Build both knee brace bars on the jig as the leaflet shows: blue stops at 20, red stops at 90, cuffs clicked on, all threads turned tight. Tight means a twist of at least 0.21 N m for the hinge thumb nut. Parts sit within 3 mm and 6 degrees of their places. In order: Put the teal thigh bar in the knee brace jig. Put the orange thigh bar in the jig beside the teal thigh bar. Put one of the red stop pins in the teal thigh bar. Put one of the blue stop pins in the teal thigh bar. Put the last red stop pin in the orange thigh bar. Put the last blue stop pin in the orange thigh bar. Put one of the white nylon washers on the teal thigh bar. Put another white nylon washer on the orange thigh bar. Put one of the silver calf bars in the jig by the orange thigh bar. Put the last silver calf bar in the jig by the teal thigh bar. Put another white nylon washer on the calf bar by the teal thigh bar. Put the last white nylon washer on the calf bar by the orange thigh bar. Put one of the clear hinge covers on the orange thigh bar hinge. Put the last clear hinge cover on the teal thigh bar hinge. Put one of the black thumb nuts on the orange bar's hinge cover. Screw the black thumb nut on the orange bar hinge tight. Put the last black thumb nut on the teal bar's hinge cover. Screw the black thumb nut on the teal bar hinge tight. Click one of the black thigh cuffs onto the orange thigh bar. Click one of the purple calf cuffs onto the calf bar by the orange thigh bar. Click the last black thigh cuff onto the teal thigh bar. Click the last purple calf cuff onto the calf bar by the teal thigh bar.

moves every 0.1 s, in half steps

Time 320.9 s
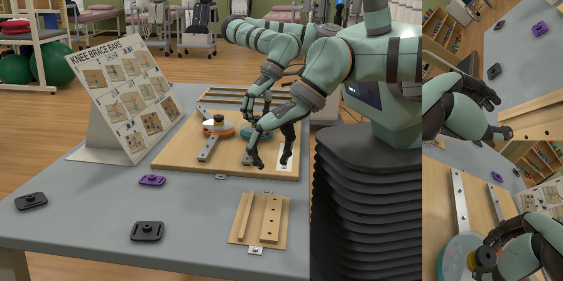C522 R535587518501600501413501450029t512518604i521559605m506560605e524540600 L531574420500600500598500520031t513482604i520439605m505438605e624526398

R501500502498406499500m500502500
R501498502498406499500i499501500
R499498502498406499500
R499498502498406499500
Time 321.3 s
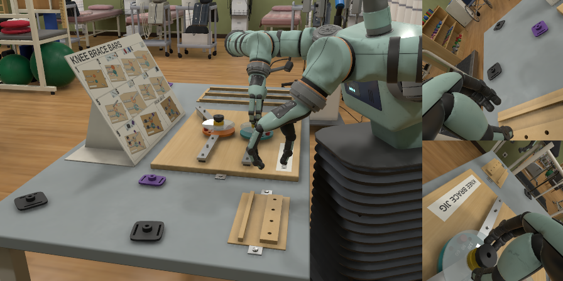C522 R535588518500600501476501403033t512516604i520561605m506562605e528552613 L531574420500600500598500520031t513482604i520439605m505438605e624526398

R499498502498406499500i500501500e501538496
R502498501498406499500
R502498501499406498500
R502496501499406498500
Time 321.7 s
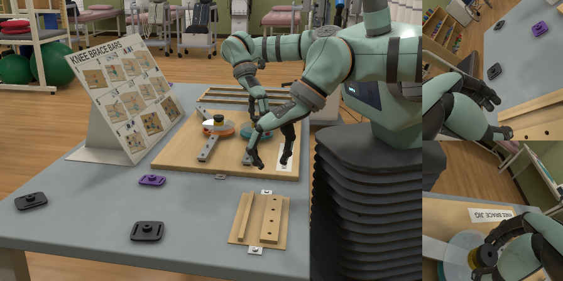C522 R535588518500600500547500412034t512516604i520562605m506562605e527558609 L531574420500600500598500520031t513482604i520439605m505438605e624526398

R502496501500410500500t500503500i500498500m500497500
R502496501500426500500t500505500i500496500m500495500
R502496501500450500500i500496500m500495500
R502498501502492501500t500504500i500496500
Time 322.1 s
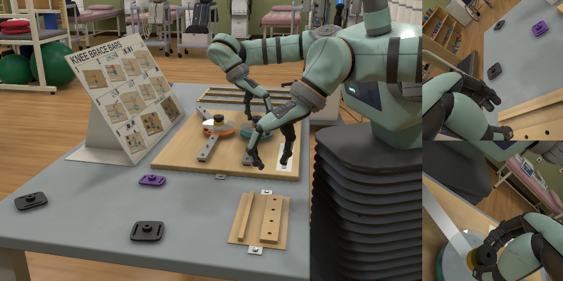C522 R535588518501600499586499450027t512520604i520559605m506559606e524558598 L531574419500600500598500520031t513482604i520439605m505438605e624526398

R501498502502534501500t501504499i500499500m500498499
R503498505499566502500t501511497i499497499m499495498
R501498504499584502500t502519494i499493498m499492496
R501498502500592500500t503521493i498491497m499490496e515496554
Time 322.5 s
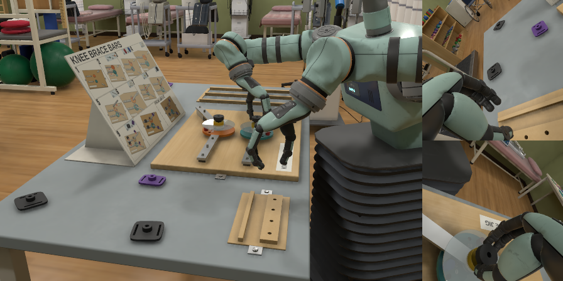C522 R535588518500600500557501418023t512522604i520558605m505558605e526558607 L531574420500600500598500520031t513482604i520439605m505438605e624526398

R502496501500594500500i499490497m500490496
R502496501498594499500t503521493i498489497m500489496
R503496503498594499500e506472516
R504496501500592500500i498490498
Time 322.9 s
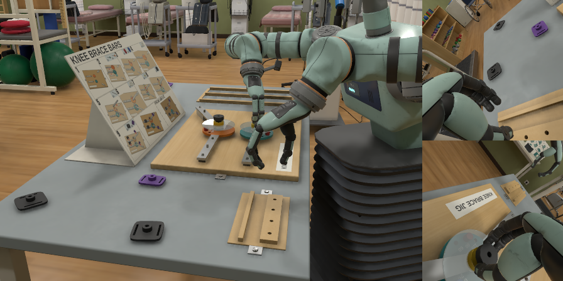C522 R535588518500600501488501401022t512523604i520557605m505557605e528553614 L531574420500600500598500520031t513482604i520439605m505438605e624526398

R502496501500592500500t502519494i499491498m500490497
R502496501500594500500t502517495m500491497
R502496501499594502500t502516496i499492498m500492498
R502496501499594502500t502514497i499493499m500493498
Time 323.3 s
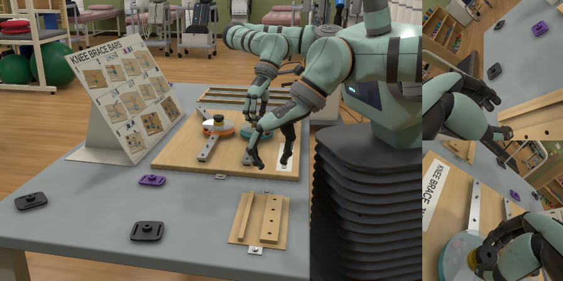C522 R535588518501600500432501427022t512522604i520557605m505557605e525542604 L531574420501600500598499520031t513482604i520439605m505438605e624526398

R502496501502590501500t502510498i499496499m500495499
R502496501502574501500t501504499i500499499m500498499
R501496502501550502500t500500499i500501500m500501500
R501496502502508501500t501499500i500502500
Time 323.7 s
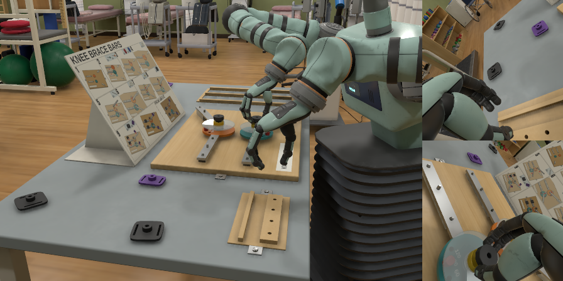C522 R535588518500600499402500482025t511521604i521558605m505558605e525528588 L531574419500600500598500520031t513482604i520439605m505438605e624526398

R501496502502468501500t501499500i500502501m500502500e493542533
R501498504502436501500t501498500i500503500m500502500
R501498502500416500500t500498500m500503500
R501498502500408500500
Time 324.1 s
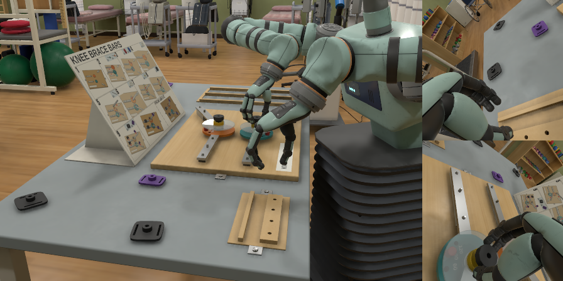C522 R535588518500600500418501443030t512518604i521561605m505560605e524540600 L531574420500600500598500520031t513482604i520439605m505438605e624526398

R501498502500406500500t500498500
R501498502498406499500
R501498502498406499500t501499500
R501498502498406499500e508542517
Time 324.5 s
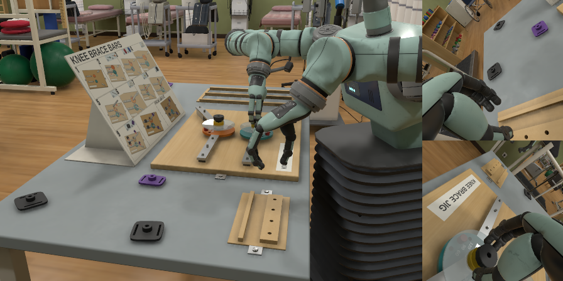C522 R535588518499600501476501403032t512517604i521561605m505562605e528551613 L531574420500600500598500520031t513482604i520439605m505438605e624526398

R500498500499406498500i499501500
R500498500499406498500
R502496501499406498500
R504498501500406500500
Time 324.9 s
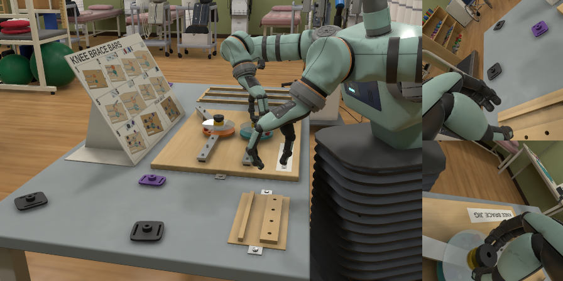C522 R535588518500600500547500412033t512517604i520562605m505562605e527557609 L531574420500600500598500520031t513482604i520439605m505438605e624526398

R504498501500410500500t500502500i500498500m500497500
R502496501501426498500t500505500i500496500m500495500
R502496501500450500500m500495500
R502498501500492500500t500504500i500496500
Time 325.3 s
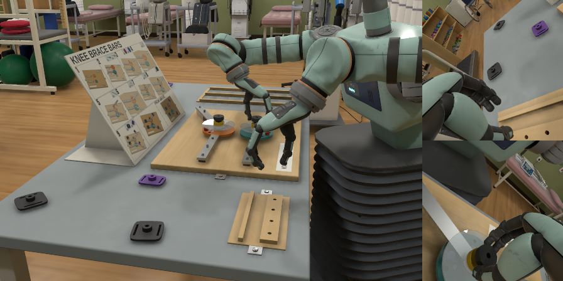C522 R535588518500600499586499450027t513519604i520559605m505558606e524558598 L531574419501600500598499520031t513482604i520439605m505438605e624526398

R503498503502532501500i500499500m500498499
R503498505502564501500t501512497i500496499m500494497
R501498502500586500500t502520494i499493498m500490496e516504556
R501498502500594500500t503521493i499492498m500489496
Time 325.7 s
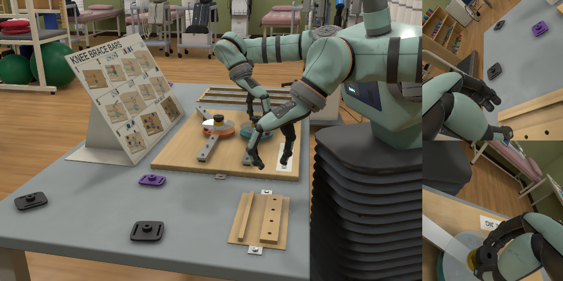C522 R535588518500600500557500418024t512521604i520557605m505557605e526558607 L531574420500600500598500520031t513482604i520439605m505438605e624526398

R501496502500594500500t503521493i499491498
R501496502500594500500m499489496e510476534
R502496501498594501500t503519494
R502496501499594502500t503517495i498493498
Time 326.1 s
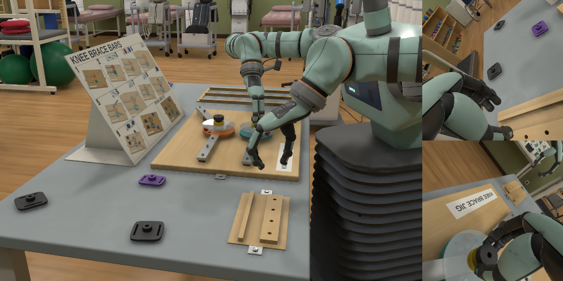C522 R535588518500600501488501401022t512522604i520557605m505557605e528552614 L531574420500600500598499520031t513482604i520439605m505438605e624526398

R504496501500594500500t503516495i499494498m500491497
R502496501500594500500t502513496i499495498m500493497
R502496501500594500500t502512497i499496499m500493498
R502496501499592502500t501511497
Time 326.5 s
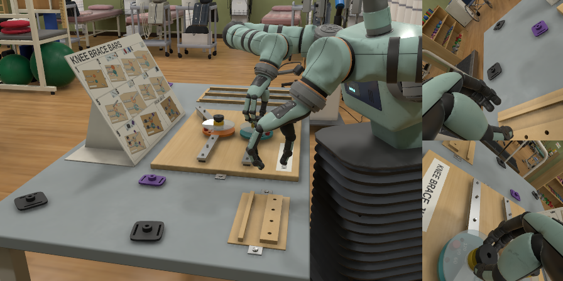C522 R535588518502600500425501433023t513522604i520557604m505557605e525541604 L531574420501600500598499520031t513482604i520439605m505438605e624526398

R502496501501590502500t502513497i499495499
R501496502501574502500t502514496m500492497
R501496502501552502500t502517495i499492498m500490497
R501496502502528501500
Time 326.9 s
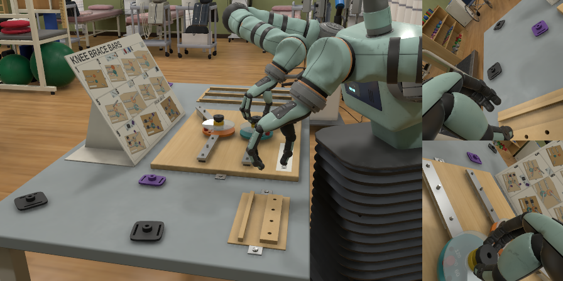C522 R535588518500600499401500483023t513522604i520557605m505557605e525527588 L531574419500600500598499520031t513482604i520439605m505438605e624526398

R501494502502510501500t502518495i499492498m500490497
hold
R501496502t502515496i499494499m500491497
Rt501509498i500497499m500494498
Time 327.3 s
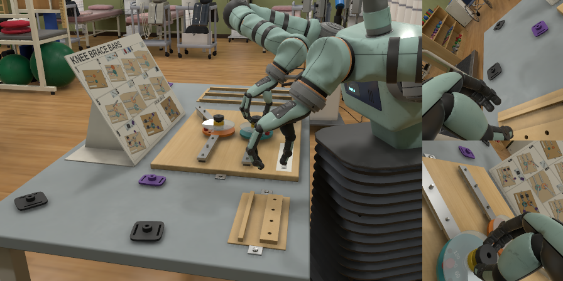C522 R535588518500600500401500487023t513522604i520557605m506557606e526525586 L531574420500600500598500520031t513482604i520439605m505438605e624526398

Rt500503500i500499500m500498500
R501496502500498500500t500499500i500501500m500501500
R501496502500480500500t500499500e494530523
R503498503500458500500t500499500i500502500m500502500
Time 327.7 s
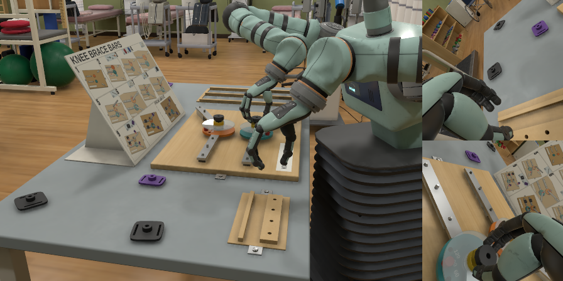C522 R535588518500600500403500476027t513519604i520558605m506559606e525527588 L531574419500600500598500520031t513482604i520439605m505438605e624526398

R503498503500436500500t500498500i500503500m500502500
R501498502501416498500m500503500
R501498502498408499500i500502500
R501498502498406499500i500501500m500502500
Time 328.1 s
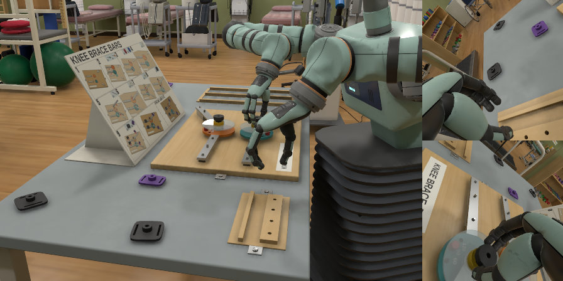C522 R535588518500600501436501423031t512518605i520561605m506561606e525543605 L531574420500600500598500520031t513482604i520439605m505438605e624526398

R501498502498406499500t500499500m500501499e518560563
R499498502498406499500
R499498502498406499500
R502496501498406499500
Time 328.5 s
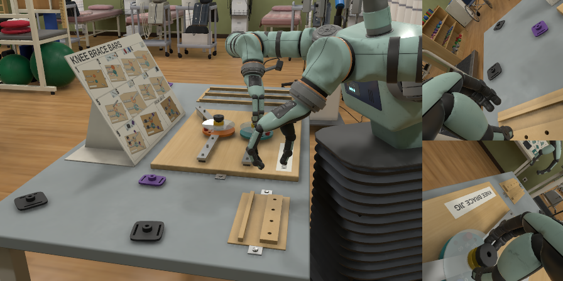C522 R535588519499600501503501400032t512517604i520561605m506562605e528552614 L531574420500600500598500520031t513482604i520439605m505438605e624526398

R502496501499408498500i500501500e492536475
R502498501499406498500
R502498501499406498500
R502496501500410500500t500503500i500498500m500498500
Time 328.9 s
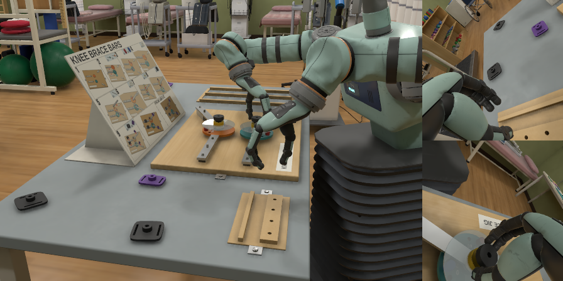C522 R535588518500600500568499427033t512517604i520562605m506562605e526558606 L531574420500600500598500520031t513482604i520439605m505438605e624526398

R502496501500426500500t500505500i500496500m500496500
R504496501500450500500t500505500i500496500m500496500
R504498501502492501500i500496500m500496500
R501498502502532501500t500504499i500499500m500499500
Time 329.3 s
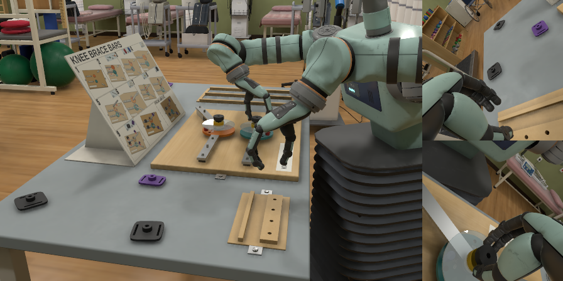C522 R535588518501600500583499444026t512520605i520558605m506558605e524558599 L531574419500600500598500520031t513482604i520439605m505438605e624526398

R501498502502564501500t501514496i499495499m500496498
R501498502499586502500t503522493i499491498m499492497
R501498502499592502500t503522493i498490497m499491496
R501496502500594500500t503522493i498488497m499489497
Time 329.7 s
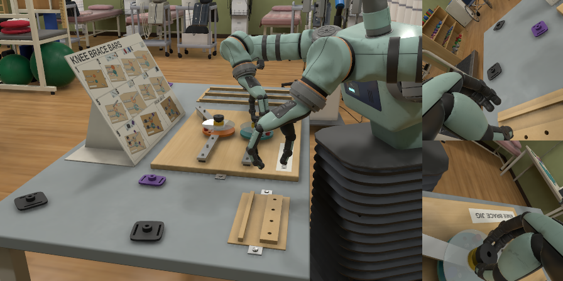C522 R535588518500600501532501405023t512523604i520558605m505558604e527556610 L531574420500600500598500520031t513482604i520439605m505438605e624526398

R502496501498594499500t503521493e510476532
R502496501498592499500t503520493m500490497
R504496501500592500500t503519494i499490497m500492497
R504496501500594500500t503516495i499492498m500493497e489468472
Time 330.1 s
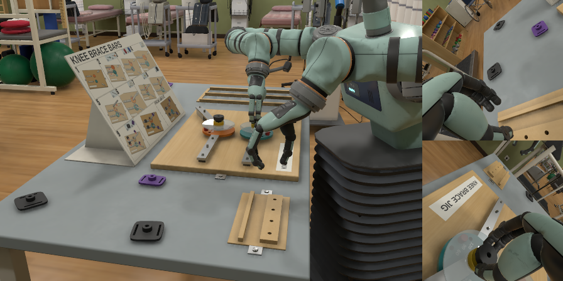C522 R535588518501600501462501408022t512523604i520558605m505557605e528549613 L531574420500600500598500520031t513482604i520439605m505438605e624526398

R502496501500594500500t503514496i499493498m500494498
R502496501499594502500t503512497i499494499m500495499
R502496501501594502500t503511497m500496499
R502496501502590501500t502509498i500496499m500497499
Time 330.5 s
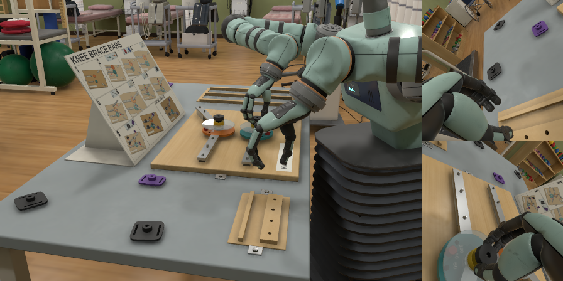C522 R535588518501600500411501455023t512522604i520558605m505558605e524537599 L531574420501600500598499520031t513482604i520439605m505438605e624526398

R500496500502574501500t500503499i500498499m500499499
R499496502501550502500t500499500i500501500m500500499
R501496502501508502500m500501500
R501496502502468501500t501499500i500502500m500502500
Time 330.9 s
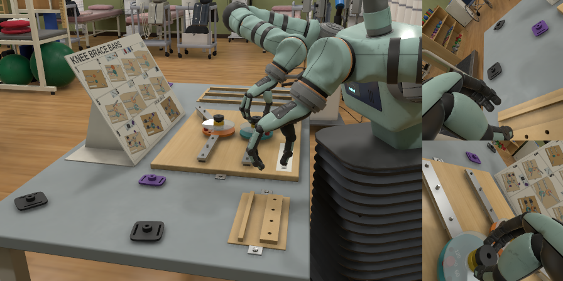C522 R535588518500600500403500476027t511520604i520559605m505559605e525527588 L531574419500600500598500520031t513482604i520439605m505438605e624526398

R501498502501436498500t501498500i500503500m500503500
R501498502501416498500t500497500i500504500m500503500
R501498504500408500500i500502500
R501498502499406502500t500498500
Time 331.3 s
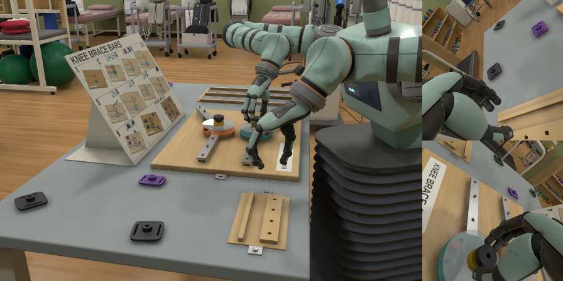C522 R535588518500600501436501423032t512517604i520562605m505562605e525542605 L531574420500600500598500520031t513482604i520439605m505438605e624526398

R501498502498406499500e519562561
R501498502498406499500t501499500
R501498502498404499500
R500498500499406498500
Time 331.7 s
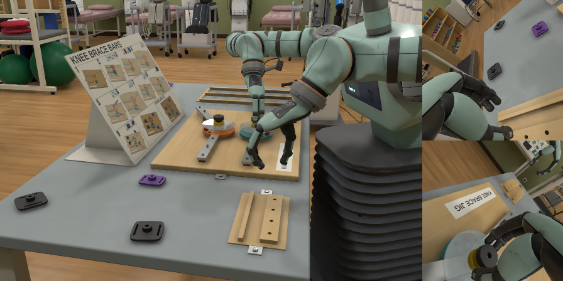C522 R535588519499600501503501400033t513517604i520562605m505562605e528552614 L531574420500600500598500520031t513482604i520439605m505438605e624526398

R500498500499406498500
R502498501499406498500e489532458
R502496501498406499500
R504496501500410500500t500503500i500498500m500498500
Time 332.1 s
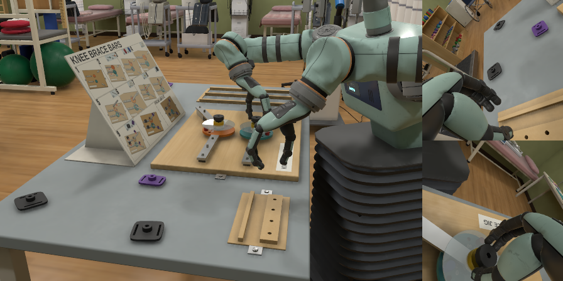C522 R535588518500600499568500427033t513516604i520562605m505562605e526557606 L531574420500600500598500520031t513482604i520439605m505438605e624526398

R504496501500426500500t500505500i500495500m500496500
R502496501500450500500
R502498501502492501500t500504500i500496500m500496500
R501498502502532501500t500505499i500499500m500499500
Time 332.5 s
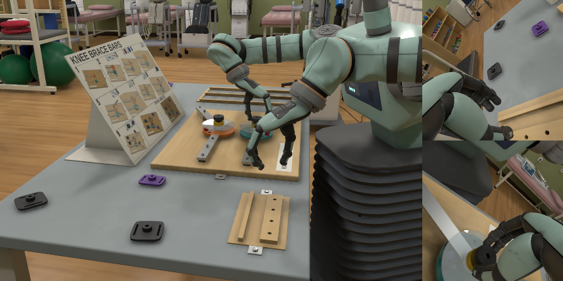C522 R535588518500600500583500444026t513519605i520558605m505558605e524557599 L531574419500600500598499520031t513482604i520439605m505438605e624526398

R503498505500564500500t501514496i499495498m500495498
R503498503500586500500t502522492i499491497m500492496
R501498502500592500500t503521493m500491496
R501496502500594500500t503521493i498489497m500489496
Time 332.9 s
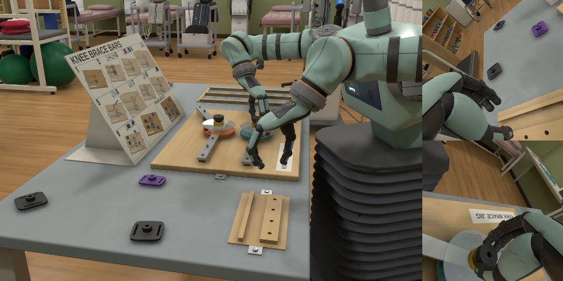C522 R535588518500600501533501406022t512523604i521558605m505558604e527555610 L531574420500600500598500520031t513482604i520439605m505438605e624526398

R502496501500594500500e508476531
R502496501498594499500
R502496501498594501500m499490497
R502496501499594502500t503519494i499490498m500491497
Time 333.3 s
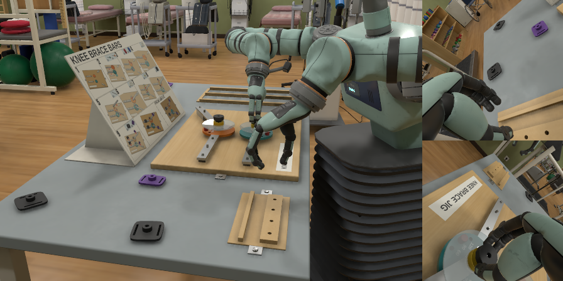C522 R535588518500600501462501407022t512523604i520557605m505557604e528548613 L531574420500600500598500520031t513482604i520439605m505438605e624526398

R504496501500592500500t503517495i499491498m500492498
R502496501500594500500t503516495i499492498
R502496501500594500500t503514496m500493498
R502496501502590501500t503513497i499493499m500494498
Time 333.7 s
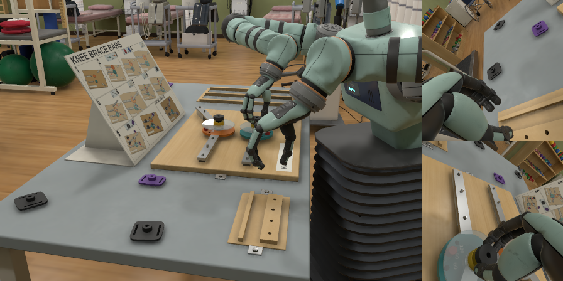C522 R535588518501600499411501455023t513522604i520557605m505557605e525536599 L531574420501600500598499520031t513482604i520439605m505438605e624526398

R502496501501574502500t502512497i499494498
R501496502501554502500t502511497m500495498
R501496502502528501500i499496499m500496499
hold
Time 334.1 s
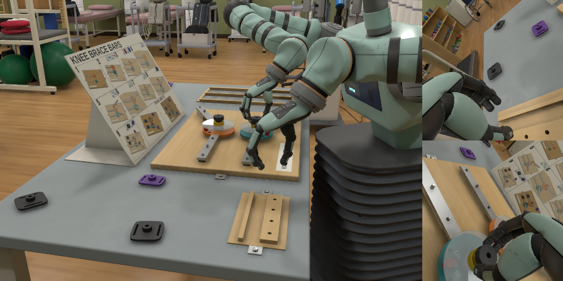C522 R535588518500600500401500487023t513522604i520557605m506557605e526525586 L531574419500600500598500520031t513482604i520439605m505438605e624526398

R501496502502502501500t503510498
Ri499495499
hold
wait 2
Rt501505499i499497499m500498499
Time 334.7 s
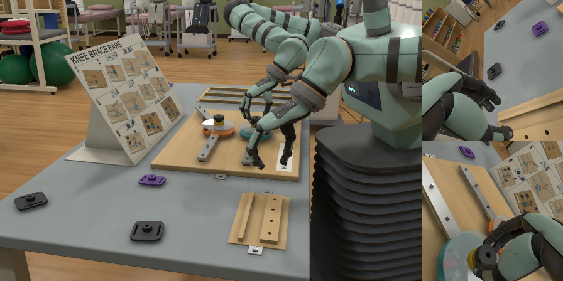C522 R535588518500600500401500487023t513522604i520557605m506557605e526524585 L531574420500600500598500520031t513482604i520439605m505438605e624526398

R501496502500498500500t499500500i500499500m500499500
R501496502500480500500t500499500i500501500m500501500
R501496502498460499500t500498500i500502500m500502500e489556549
R501498502498436499500t500498500i500503500m500503500
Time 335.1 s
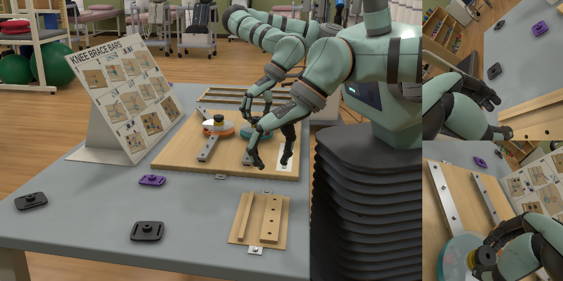C522 R535587518501600500406501465027t513519604i520559605m505559605e525529591 L531574419500600500598500520031t513482604i520439605m505438605e624526398

R501498502500416500500t500498500i500503500m500503500
R501498502500408500500t500498500
R501498502498406499500
R501498502498406499500
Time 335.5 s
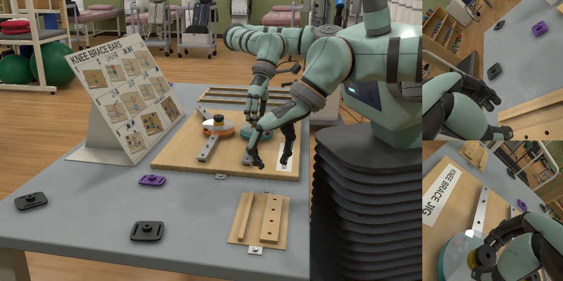C522 R535588518500600501451501413032t513517604i520561605m505562605e526545608 L531574420500600500598500520031t513482604i520439605m505438605e624526398

R501498502498406499500
R502498501498406499500
R500498500499406498500
R500498500499406498500
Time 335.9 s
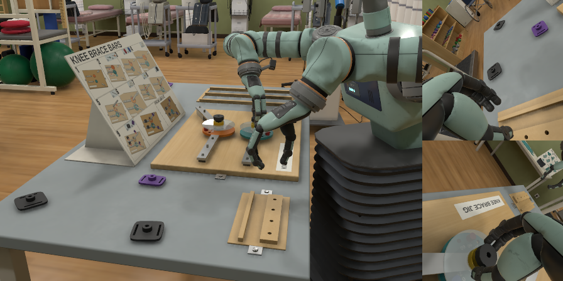C522 R535588518500600501521501402032t513517604i520562605m505562605e528552613 L531574420500600500598500520031t513482604i520439605m505438605e624526398

R502496501498406499500e488534460
R504498501498406499500
R504498501501410498500t500503500i500497500m500497500
R502496501500426500500t500505500i500495500m500495500
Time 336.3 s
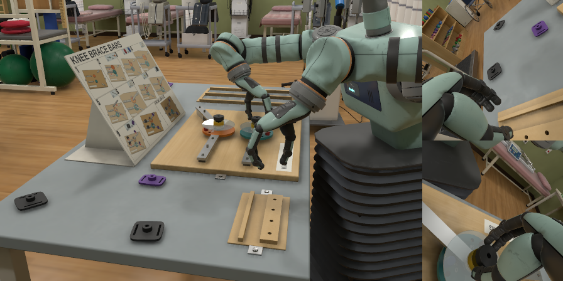C522 R535588518500600499578499438030t513518604i520560605m505561605e525557603 L531574420500600500598500520031t513482604i520439605m505438605e624526398

R502496501500450500500m500495500
R502496501502492501500t500504500i499499500m500498500
R501498502502534501500t500512497i499495499m500496498
R503498505500564500500t501521493i498491497m500492496
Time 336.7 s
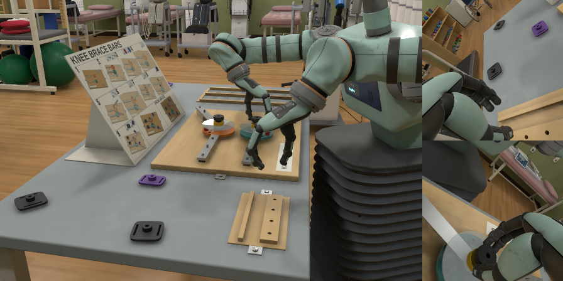C522 R535588518500600500575500434024t513521604i520558605m506558605e525557601 L531574420500600500598500520031t513482604i520439605m505438605e624526398

R501498502500584500500t502521493m499491496
R502498501500592500500i499490498m499490497
R502496501500594500500i499490498
R502496501500594500500t502520494m500490497e510472532
